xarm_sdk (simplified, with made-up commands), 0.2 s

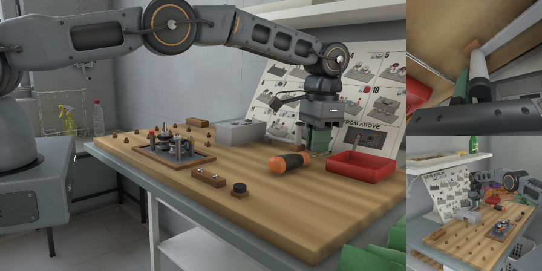R 700 -50 35, 0 0 -100, 18 98 0, 10. Camera 234 -589 219, 33 92 -24, 94 -34 0
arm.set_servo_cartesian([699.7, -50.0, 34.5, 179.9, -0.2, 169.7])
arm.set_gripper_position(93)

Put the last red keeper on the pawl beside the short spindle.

arm.set_servo_cartesian([699.7, -50.0, 57.4, 179.8, -0.1, 169.7])
arm.set_gripper_position(4)
